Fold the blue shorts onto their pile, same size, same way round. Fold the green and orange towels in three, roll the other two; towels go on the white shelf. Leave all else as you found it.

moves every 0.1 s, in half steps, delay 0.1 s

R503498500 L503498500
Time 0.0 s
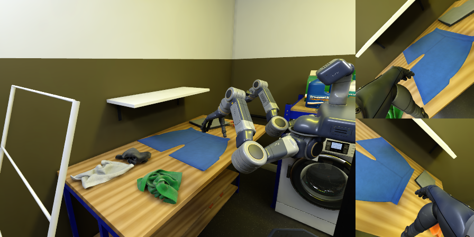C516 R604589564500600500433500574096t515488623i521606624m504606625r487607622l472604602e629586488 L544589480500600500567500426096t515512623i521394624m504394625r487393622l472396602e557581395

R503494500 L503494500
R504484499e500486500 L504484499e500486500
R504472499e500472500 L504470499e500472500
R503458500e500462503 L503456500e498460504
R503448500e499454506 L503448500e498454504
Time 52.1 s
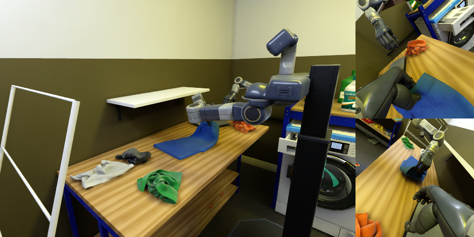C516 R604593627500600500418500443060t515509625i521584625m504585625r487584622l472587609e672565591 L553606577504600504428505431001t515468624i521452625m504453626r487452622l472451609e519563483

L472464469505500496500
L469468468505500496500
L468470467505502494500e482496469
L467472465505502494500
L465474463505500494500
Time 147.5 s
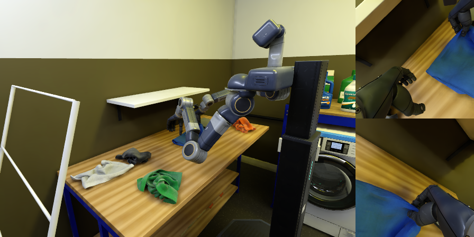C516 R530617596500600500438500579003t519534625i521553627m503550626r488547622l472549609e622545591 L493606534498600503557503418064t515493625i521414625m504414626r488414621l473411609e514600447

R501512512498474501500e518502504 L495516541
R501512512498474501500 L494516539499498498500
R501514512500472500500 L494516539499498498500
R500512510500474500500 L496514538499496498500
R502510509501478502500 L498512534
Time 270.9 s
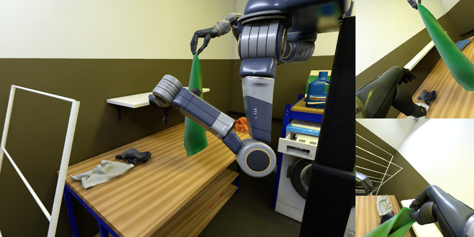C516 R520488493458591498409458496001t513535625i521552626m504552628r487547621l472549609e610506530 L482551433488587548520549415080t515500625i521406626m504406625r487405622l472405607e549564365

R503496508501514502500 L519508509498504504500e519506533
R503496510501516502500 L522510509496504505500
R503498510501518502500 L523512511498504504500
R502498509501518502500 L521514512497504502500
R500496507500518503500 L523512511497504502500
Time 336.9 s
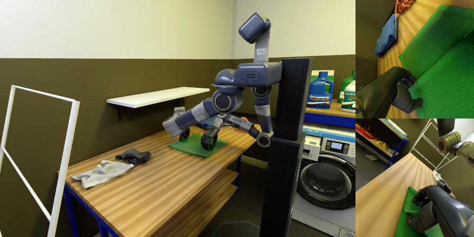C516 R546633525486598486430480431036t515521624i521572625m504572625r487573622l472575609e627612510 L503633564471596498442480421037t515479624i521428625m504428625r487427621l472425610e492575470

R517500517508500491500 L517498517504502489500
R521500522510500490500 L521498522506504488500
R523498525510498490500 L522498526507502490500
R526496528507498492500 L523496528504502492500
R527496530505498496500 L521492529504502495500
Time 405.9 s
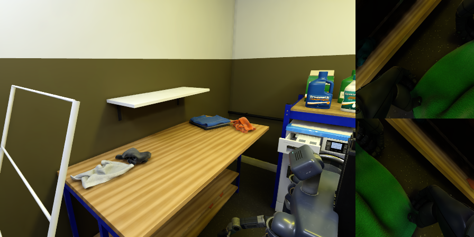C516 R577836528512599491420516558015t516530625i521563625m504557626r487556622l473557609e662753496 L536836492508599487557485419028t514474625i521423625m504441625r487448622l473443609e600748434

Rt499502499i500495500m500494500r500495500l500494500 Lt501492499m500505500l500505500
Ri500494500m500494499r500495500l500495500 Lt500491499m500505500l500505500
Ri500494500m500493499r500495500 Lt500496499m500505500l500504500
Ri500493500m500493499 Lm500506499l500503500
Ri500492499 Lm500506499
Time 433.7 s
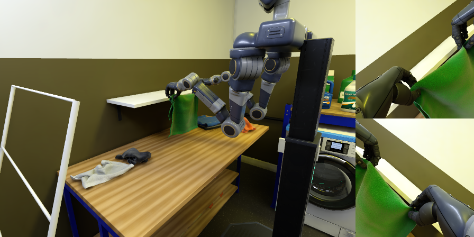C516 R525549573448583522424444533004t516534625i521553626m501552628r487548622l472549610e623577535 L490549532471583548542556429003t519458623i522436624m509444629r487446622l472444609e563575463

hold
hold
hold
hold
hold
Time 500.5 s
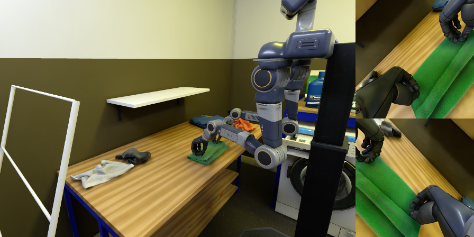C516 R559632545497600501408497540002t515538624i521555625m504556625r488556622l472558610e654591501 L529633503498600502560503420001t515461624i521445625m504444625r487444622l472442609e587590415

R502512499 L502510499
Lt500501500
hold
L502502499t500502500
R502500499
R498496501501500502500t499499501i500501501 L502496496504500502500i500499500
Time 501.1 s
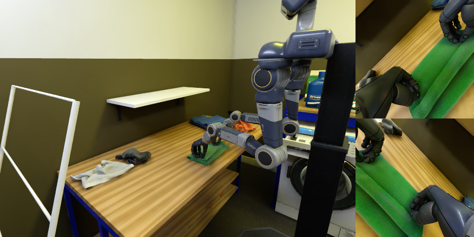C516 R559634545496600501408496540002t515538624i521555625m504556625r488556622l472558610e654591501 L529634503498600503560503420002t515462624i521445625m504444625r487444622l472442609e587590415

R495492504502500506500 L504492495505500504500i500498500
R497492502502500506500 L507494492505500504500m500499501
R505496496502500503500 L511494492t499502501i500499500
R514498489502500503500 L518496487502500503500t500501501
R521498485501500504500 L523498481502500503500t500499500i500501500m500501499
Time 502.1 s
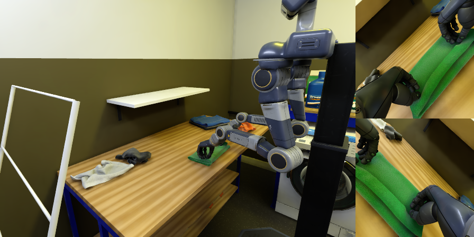C516 R566633539490599504409489540003t515538624i521556625m504556625r488556622l472558610e657588482 L537633496494599508560511421003t515462625i521444625m504444625r487444622l472442609e595587403

R518496484 L516496488
R516496485 L514496489
R513496490 L511496492
R506496495
hold
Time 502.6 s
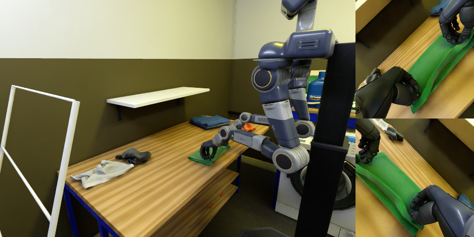C516 R569632537490599504409489540003t515538624i521556625m504556625r488556622l472558610e658586477 L540632493494599508560510421003t515462625i521444625m504444625r487444622l472442609e597586400

R502500499
hold
hold
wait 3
R505496496 L505496496
R510494493 L510494493
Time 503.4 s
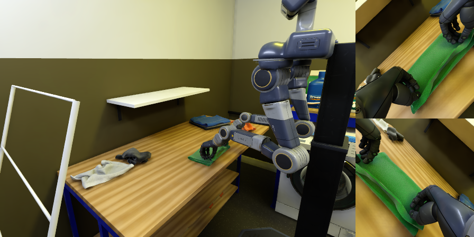C516 R569632536490599504409490540003t515538624i521556625m504556625r488556622l472558610e658586476 L540632493494599508560510421003t515462625i521444625m504444625r487444622l472442609e597586400

R514490489 L514492489
R518490487 L518490487
R520492483 L519490486
R521492482 L519492486
R521492482 L521492485
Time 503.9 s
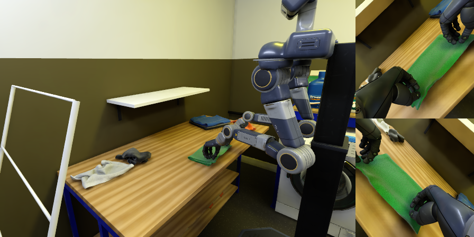C516 R574630533490599504409489540003t515538624i521556625m504556625r488556622l472558610e660583470 L544630490494599508560510421003t515462625i521444625m504444625r487444622l472442609e600584396

R523496483 L521494482
R523496483e519488481 L520496483
R521498485e523490488 L519496486
R516498488e520492493 L516498488
R511500492e515494496 L513498490
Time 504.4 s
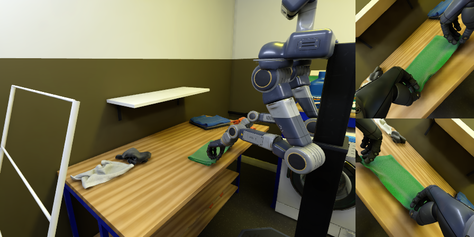C516 R579629528490599504409489540003t515538624i521556625m504556625r488556622l472558610e665580465 L549628486494599508560511421003t515462625i521444625m504444625r487444622l472442609e603580391

R506500495e509498498 L506500495
hold
hold
hold
hold
R500488500 L500488500
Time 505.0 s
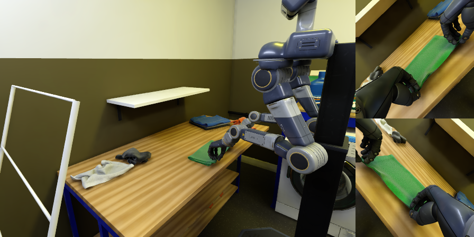C516 R580629528490599504409490540003t515538624i521556625m504556625r488556622l472558610e666580465 L550629485494599508560510421003t515462625i521444625m504444625r487444622l472442609e604580390

R498476501 L498476501499500498500
R494476505499500498500 L495474506
R490480510498500497500 L490482510497500500500
R481490519499500496500 L479490518496500498500
R472498526 L469496525
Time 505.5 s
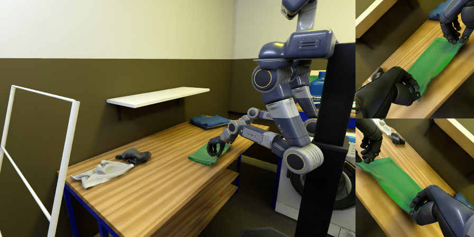C516 R577624530493600503409492540003t515538624i521556625m504556625r488556622l472558610e663583470 L547624488495600506560508421003t515462625i521444625m504444625r487444622l472442609e600583394

R464500529498500497500 L461500531498500497500
R461502531 L458504534
R462504533499500498500 L462504533499500498500
R464506529499500498500 L466508528497500500500
R467516527499500498500 L468516524497500500500
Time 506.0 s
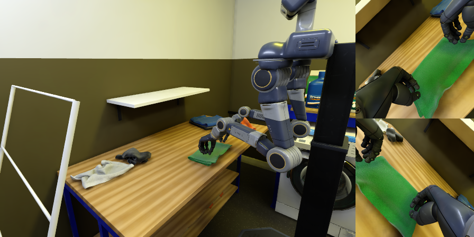C516 R567625539495600502408495540003t515538624i521556625m504556625r488556622l472558610e658589488 L536625497497600504560505420003t515462625i521444625m504444625r487444622l472442609e592588407

R472526523499500498500 L473526517
R482530513 L486532511499500498500
R494532502 L495532504
R500528497 L502528499
R503522498 L502522496
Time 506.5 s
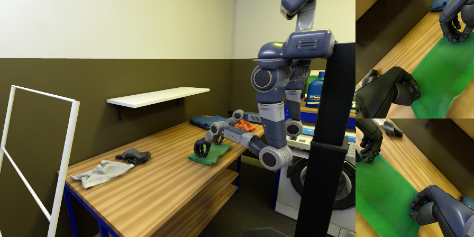C516 R562634542496600501408496540003t515538624i521556625m504556625r488556622l472558610e656590495 L532633500498600503560503420003t515462625i521444625m504444625r487444622l472442609e590589411

R502512499 L502512499
L502504499
hold
Rt501500501i500499501 Lm500499501
hold
R505502496500502497500m500501500 L500502500500504500500
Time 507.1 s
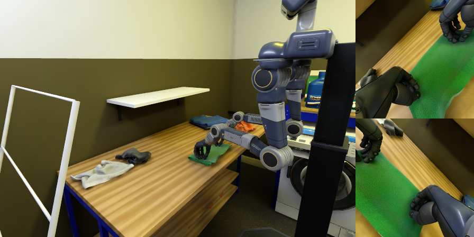C516 R562635542496600501408496540003t515538624i521555626m504555625r488556622l472558610e656590495 L532634500498600503560504420003t515462625i521444625m504444625r488444622l472442609e590589411

R508502497499504498500 L497502502500506500500
R508504494500506500500 L495502504500506500500t500500499
R510504493500506500500i500500499 L496502505500506500500i501499500
R510504493499506498500t500498500 L496500505500506500500
R510502493499506498500 L496500505500506500500
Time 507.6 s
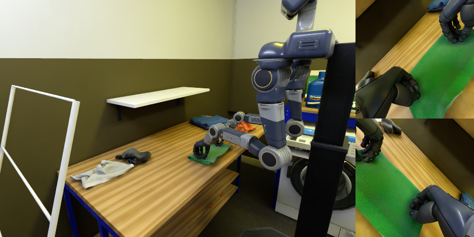C516 R563635541496600502410496544002t515539624i521556626m504556625r488556622l472558610e657590492 L531635501498600503556504417003t515463624i521445625m504445625r488444622l472442609e589590412

Rt500497500 Lm500498501
Lt501497499i499501500m500501500r500506500l500506500
Lt501490497i499504499m500503499
R503504498500500500500t500498501 Lt502484494i499508497m500504498
Lt501487495
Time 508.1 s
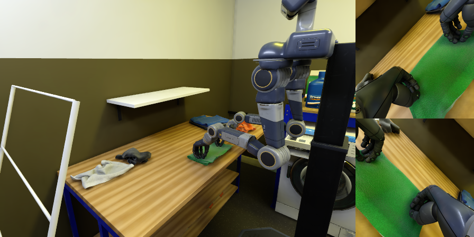C516 R564635541496600502411496546003t515538624i521556625m504556625r488556622l472558610e657590491 L531634501498600503554504416000t516457622i521447625m504447624r487449622l472447609e588590413

Rt500498501 Lt501493498i500505498l500501500
Ri499499500m500500501 Lt501496499i500504498m500501500
Lt501498500i500503499 B499500500
Lt501500500i500502499m500500501 B490500500
Rt500497501i500499500 L502500499t501502501i500502500r500501500 B475500500
Lt500502501i500501500 B462500500
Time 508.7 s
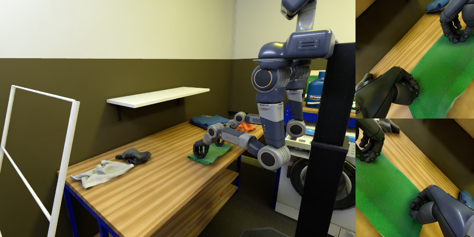C516 R565635540496600502411496546002t515539624i520556626m504556626r488556622l472558610e661590488 L532635500498600503554503416000t515456622i521446625m504447625r487450622l472448609e592590410

Lt500503501m500499500l500501500 B457500501
Lr500501499 B462500501
Lt500502501 B475500500
Ri501500500m500501500 Lr500501500
Rt501498500 Lt500502500
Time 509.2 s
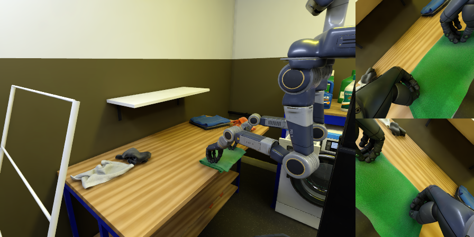C516 R582634525496600502411495546003t515537625i520555625m504555626r488556622l472558610e673590477 L548634486497600504554505416000t515459624i521446625m504447625r487451621l472449609e604590399

Rt501498500
Ri500501500 Li500499501m500500501
Ri500502500
Rt501500500m499503501
Ri500502500 Lt500501501
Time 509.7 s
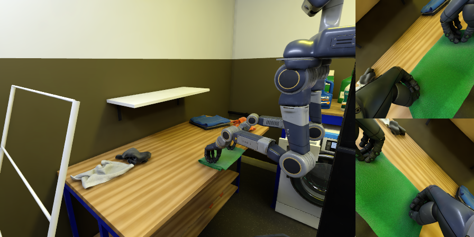C516 R579635527496600502411496546003t515537624i521555625m504555625r488556622l472558610e672590478 L546634488498600503554504416000t515460623i521447625m504447625r487451622l472449609e604590399

Rt500499500
hold
Ri500503501r500499500 Ll500501500
R502500499t500507498i500499500m501499500r500495500l500496500 L502494499
Rt501514495i499494498m501497499 L502484499501500502500
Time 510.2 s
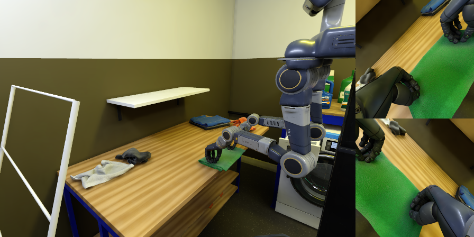C516 R580635527496600502411496546003t515537624i521556625m503556625r488556622l472558610e673590478 L546634488498600503554504416000t515460624i521447625m504447625r487452622l472450609e604590399

R502500499t502520492i499491496m501495498 L503474498504500502500
Rt502514494i500493497 L503470498505500504500
Rt502509497i500494498m500498499 L503470498504500502500t500502500i500498500m500497500r500493500l500494500
Rt502507497 L503470498504500502500
Rt502506498i499494498l500499500 L503474498r500494500
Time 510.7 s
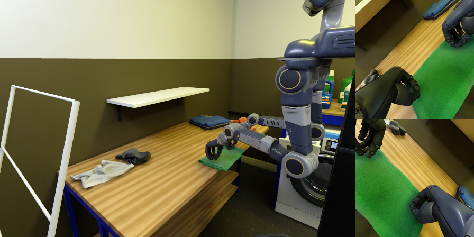C516 R580635527496600502411496546000t515547621i521555625m504553624r488552622l472554610e673590478 L547627488496600506554507416001t514462624i521445625m504446625r487448622l473447609e605590398

Rt501503499i499495499m500499500 L502486499501500502500l500496500
Rt501501500i500497499
Rt501500500r500499500
Rt501499500i500498499m500500501
Rt501497501i500499500 L503496498503500500500t501507500i500493500m500493500r500493500l500493500
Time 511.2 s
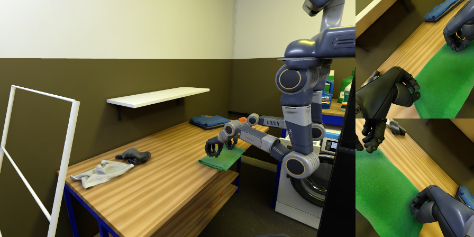C516 R580635527496600502411496546000t515545622i521555625m504553625r487551622l472553610e673590478 L547625487495600507554509416003t514462624i521444626m504444625r487444622l473442609e605589398

Rt500497501i499500500m500501500 L507490492508500504500t501515500i500484500m500485500r500488500l500488500
Rt500497501 L510484487512500509500t500522500i500479500m500478500r500478500l500483501
Rt500497501i500501500 L517478483516500511500t500525500i500475500m500477500r500475500l499475500
L522476479520500513500t500524500i500476500m500476500r500480501l499479498
Rt501500500i500499500 L527480475524500515500r500484499l501488497
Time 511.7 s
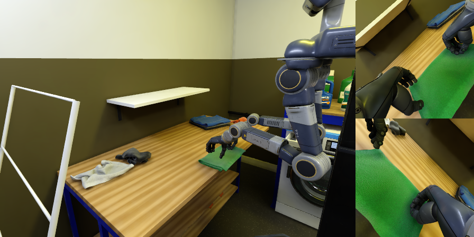C516 R580635527496600502411496546000t515542623i521555625m504553624r487551622l472553610e673590478 L550620484487597520553523418065t515493624i521412626m504414626r487414622l472411609e612586388

Rt501502500 L528484474525500517500m500492500r500491499l501493497
L530490473525500517500
L531496472525500517500l499494498
Rt500499501r500499500l500499500 L535502469525500517500
L539510466525500517500
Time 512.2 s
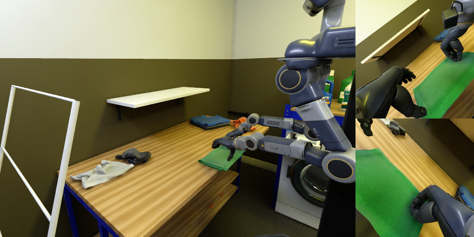C516 R580635527496600502411496546000t515543623i521554625m504554624r487551622l472553610e673590478 L557618478473587542547550427080t515501624i521405626m504406626r487405621l473405607e624575372

L541520462525500517500
Rt500499500m500500501 L540526463525500517500
Rr500499500l501499500 L533530471525500517500
Rt500498500 L525536479524500515500
L513546488516500511500
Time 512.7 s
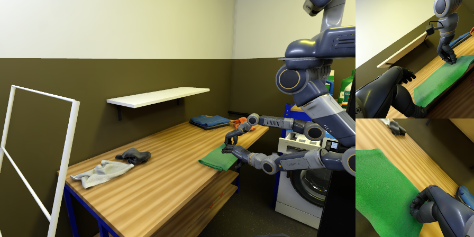C516 R580635527496600502411496546000t515542623i521554625m504553625r487550622l473551610e672590478 L567625469461570560538571441080t515501624i521405626m504406626r487405621l473404607e626569364

L506550495510500507500
Ri501500500 L503546498508500504500
L496538505505500504500
L479524518
L465512531
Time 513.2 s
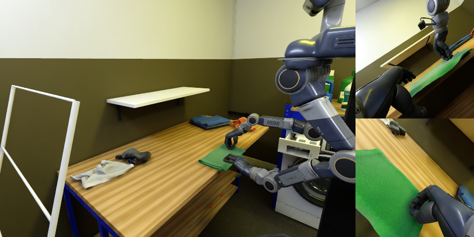C516 R580635527496600502411496546000t515542623i521554625m504553625r487550622l473551610e672590478 L565636471458564564535577446080t515501624i521405626m504406626r487405621l473404607e621575370

L459504535
L461500534
L464498529
L472498526
L477498519
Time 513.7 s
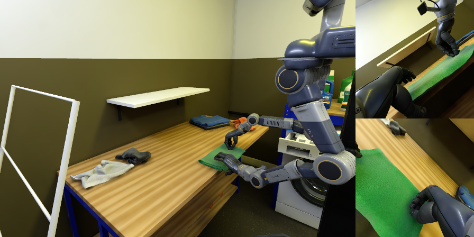C516 R580635527496600502411496546000t515542623i521554625m504553625r487550622l473551610e673590478 L555637480458564564535577446080t515501624i521405626m504406626r487405621l473404607e616581377

L485498514
L495498506
hold
hold
L500494497504500502500
L500490497507500502500
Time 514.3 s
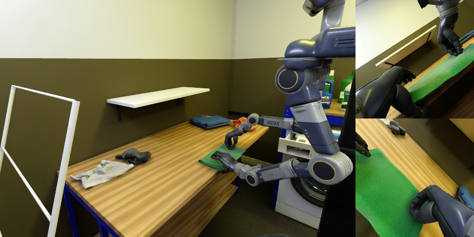C516 R580635527496600502411496546000t515542623i521554625m504553625r487550622l473551610e673590478 L553636482458564564535577446080t515501624i521405626m504406626r487405621l473404607e614582378

L500490500506500505500
L500490500506500505500
L500488500508500504500
L502488499505500504500
hold
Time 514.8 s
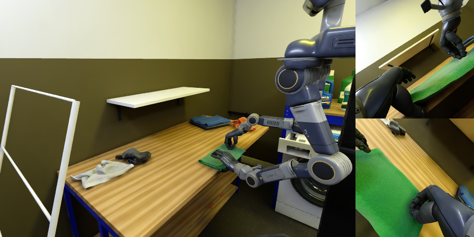C516 R580635527496600502411496546000t515542623i521554625m504553625r487550622l473551610e673590478 L552633482456558568532581451081t515501624i521405626m504406626r487405621l473404607e614582379

hold
hold
L502498499503500500500i500504500m500505500r500506500l500504502
Lt500499500
L503500498i500504500m500505500r500505500l500504502
L503500498501500502500i500504500m500505500r500505500l500505501
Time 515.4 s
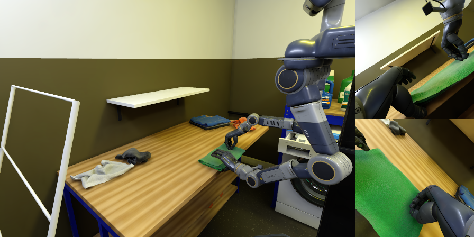C516 R580635527496600502411496546000t515542623i521554625m504553625r487550622l473551610e673590478 L552633482455557569531582452077t515501624i521409626m504410626r487411621l473408608e614582379

L503500498i500504500m500505500r500505500l500505501
L503500498i500504500m500505500r500505500l500503500
L504500495501500502500i500504500m500505500r500505500l499499499
Li500504500m500505500r500505500
L503500498i500504500m500505500r500505500l499497498
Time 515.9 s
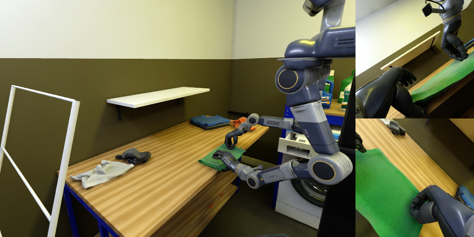C516 R580635527496600502411496546000t515542623i521554625m504553625r487550622l473551610e673590478 L553633481455556570530583453069t515500624i521415626m504418626r487418621l474417611e614582378

L503500498i500504500m500505500r500505500l499497498
L505500496503500500500i500505500m500506500r500505500l499496498
Li500505500m500506500r500505500l499492498
L503498498501500502500i500505500m500506500r500505500
L502498496i500506500m500506500r500505500
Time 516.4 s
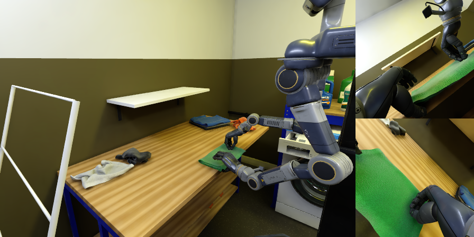C516 R580635527496600502411496546000t515542623i521554625m504553625r487550622l473551610e673590478 L554633480455555570530584454061t515500624i521423626m504427626r487426621l473413610e614582378

L502500496501500502500i500506500m500506500r500505500
L503500498i500506500m500506500r500505500
L503500498i500506500m500506500r500505500
L503498498i500506500m500506500r500505500
L503498498503500500500i500506499m500506499r500505500
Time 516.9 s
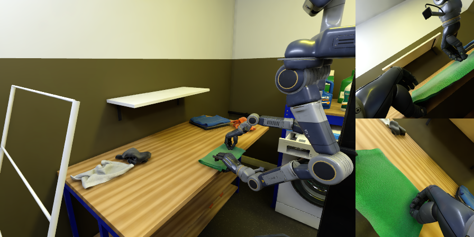C516 R580635527496600502411496546000t515542623i521554625m504553625r487550622l473551610e673590478 L554633480454554571529584455051t515500624i521432626m504437626r488434621l472410609e615582378

L505500496i500506499m500506499r500505500
L503500498i500505500m500505500r500505500
Lm500504500r500505500
Li500504500m500505500r500505500
Li500505500m500505500r500505500
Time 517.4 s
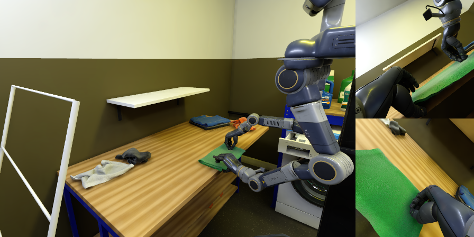C516 R580635527496600502411496546000t515542623i521554625m504553625r487550622l473551610e673590478 L554633479454553571529585456043t515500624i521440625m504445625r488442622l472410609e615582378

Li500505500m500505500r500505500
Li500505500m500505500r500505500
Li500505500m500505500r500505500
Li500505500m500503500r500505500
Li500506499r500504500
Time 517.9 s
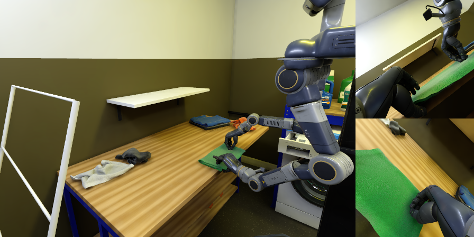C516 R580635527496600502411496546000t515542623i521554625m504553625r487550622l473551610e673590478 L554633479454553571529585456035t515500624i521447626m504453626r488450622l472410609e615582378

Lt500495500i500502499m500501499
Lt500485500i499505497m500503498
Lt500493500i500502499m500500501l500504500
Lt500490500m500499501
Lt500489500l500505500
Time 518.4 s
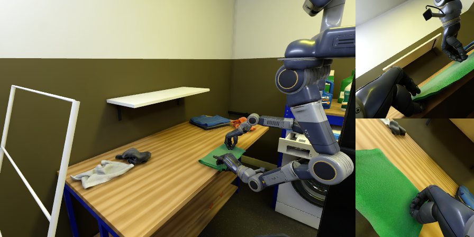C516 R580635527496600502411496546000t515542623i521554625m504553625r487550622l473551610e673590478 L554633479454553571529585456019t515490624i520458623m504454625r488453622l472413609e615582378

Lt500489500l500505500
Lt500489500l500505500
Lt499493500l500505500
Lt500488498i500500501m500502499l500511500
Lt500488498l500518500
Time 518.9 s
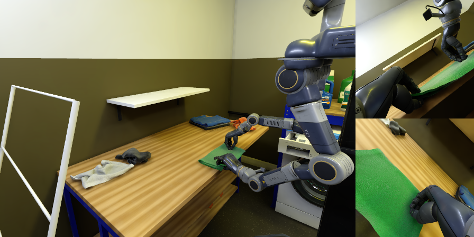C516 R580635527496600502411496546000t515542623i521554625m504553625r487550622l473551610e673590478 L555633479454553571529585456010t516480625i521457623m504453626r488453622l472421609e615582378

L500498500t500488498l500523500
R503500498 L502496499l501521500
R506500495 L503496498
R510502493 L508500494i499504499
R511500492 L511500492t500491498
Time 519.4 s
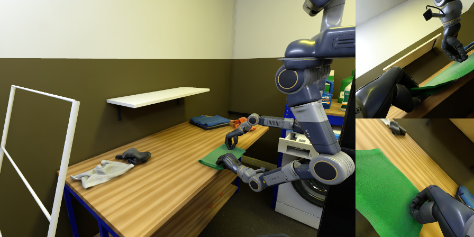C516 R580635527496600502411496546000t515542623i521554625m504553625r487550622l473551610e673589476 L555633479454553571529585456007t516475624i521453624m504454625r488453622l472450610e615582377

R510500490 L513498490t500489498i499505498m501503499
R510500490 L510498490t500488497i500506497m501503498
R510500493 L508500491t500487497
R508500494 L508500494t500486497
R506500495 L506498495t500485496i498507497m500504498
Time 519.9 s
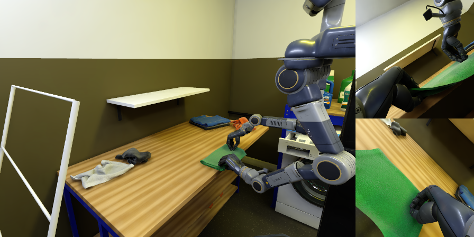C516 R583635525496600502411496546000t515542623i521554625m504553625r487550622l473551610e674589472 L557633476454553571529585456006t516474624i522454624m504453625r488453622l473451609e616580376

R505500496 L505498496
hold
hold
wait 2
R503494498501500502500
R505486496502500503500
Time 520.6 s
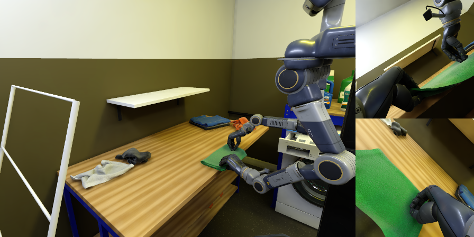C516 R583634524496600502411496546000t515542623i521554625m504553625r487550622l473551610e674588471 L558633476454553571529585456005t516473624i521453624m504453625r488453622l473451609e617580375

R505482496502500503500
R504480499502500503500
R504480499501500504500t500497501i500501501m500503500r500507500l499505500
R504482499501500504500l500505500
R504488499502500503500m500502500l500505500
